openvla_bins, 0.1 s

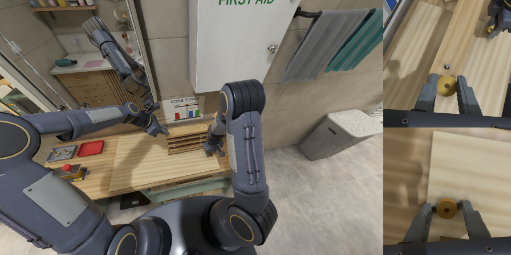R 121 164 796, 0 65 76, -90 33 -27, 41. L -136 18 670, 51 33 80, 46 67 -58, 25. Base. Camera 743, 0 -65 -76

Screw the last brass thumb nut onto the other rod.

128 128 128 128 128 128 96 128 128 128 128 128 128 40 128 128 128
